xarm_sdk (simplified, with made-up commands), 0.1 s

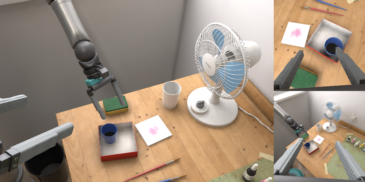R 383 -38 563, 11 84 -53, 99 -15 -4, 80. L 294 318 119, 52 -23 -82, -39 -92 1, 80. Camera 597 -198 875, -25 62 -74, 92 40 2
right.set_servo_cartesian([382.5, -38.1, 563.1, -175.7, -57.8, 77.8])
right.set_gripper_position(850)
left.set_servo_cartesian([294.0, 318.5, 118.6, 179.5, -34.9, -22.6])
left.set_gripper_position(850)

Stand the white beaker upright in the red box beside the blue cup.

right.set_servo_cartesian([382.6, -38.1, 563.0, -175.8, -57.8, 77.8])
left.set_servo_cartesian([314.4, 352.6, 127.5, 179.4, -35.6, -13.6])
